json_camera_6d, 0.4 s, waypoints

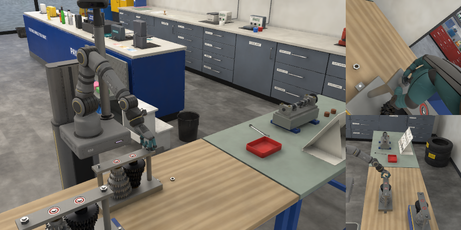R -107 149 1434, -1 91 41, 69 30 -65, 16, tips 14 19 90, 14 59 91, 6 37 63. Base. Camera 1733, 0 -91 -41
{"arm": {"position": [-0.107, 0.149, 1.434], "rotation": [0.720, -0.281, 0.634, 0.694, 0.304, -0.653], "gripper": 0.016, "thumb": [0.014, 0.019, 0.090], "index": [0.014, 0.059, 0.091], "middle": [0.006, 0.037, 0.063]}, "base": [0.000, 0.000, 0.000]}

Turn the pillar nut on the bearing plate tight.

{"arm": {"position": [-0.106, 0.148, 1.432], "rotation": [0.143, -0.411, 0.901, 0.990, 0.063, -0.128], "gripper": 0.017, "thumb": [0.014, 0.019, 0.090], "index": [0.014, 0.060, 0.091], "middle": [0.006, 0.037, 0.062]}, "base": [0.000, 0.000, 0.000]}
